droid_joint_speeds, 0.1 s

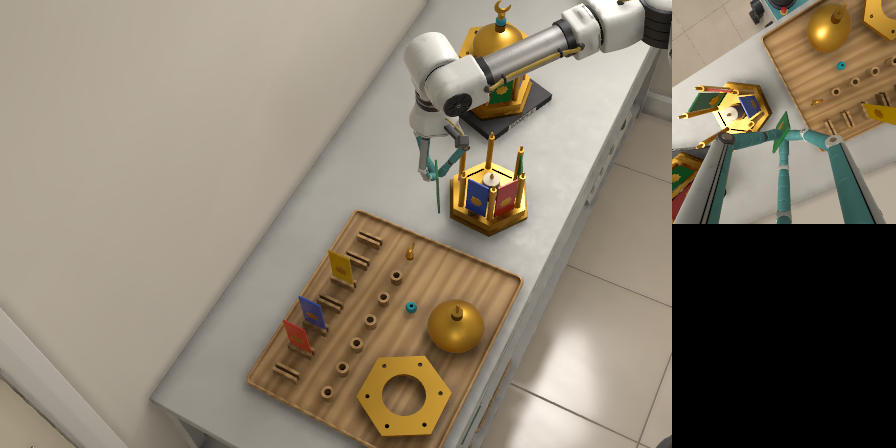R joints 91 58 -101 102 89 -82 17, 564 -354 1034, -3 -1 -100, 90 43 -3, 0, tips 0 -10 199, 4 3 199, -5 3 199. Torso joints 503. Base. Camera 268 535 2274, 28 -48 -83, -91 -40 -8

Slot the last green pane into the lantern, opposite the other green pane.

[-0.14, 0.17, 0.04, -0.21, -0.01, 0.14, -0.14, 0.99, 0.000, 0.000, 0.000, 0.000, 0.000, 0.000, 0.000, 0.000, 0.000, 0.000, 0.000, 0.000, 0.00]
